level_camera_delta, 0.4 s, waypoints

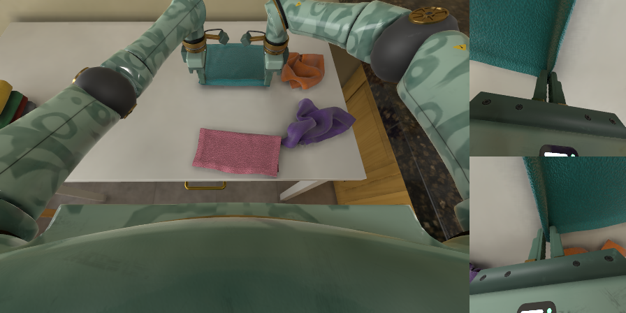R 115 481 478, 0 100 0, 1 0 100, 10. L -114 480 482, 0 100 -1, 0 -1 -100, 5. Base. Head 0 69. Camera 1291, 0 93 36, 100 0 0

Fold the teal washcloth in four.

R501435471499500500496 L497436473499499500499 B500500500 E499498
